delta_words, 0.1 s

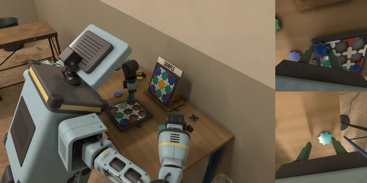R 147 833 624, 0 100 1, 58 1 -82, 67. L -41 826 1036, 0 100 0, 19 0 -98, 51. Base. Camera 878, 0 60 80, 100 0 0

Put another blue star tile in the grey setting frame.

R right 6 down 5 near 13 tipaway 0 L right 1 down 1 near 15 tipaway 0 close 5
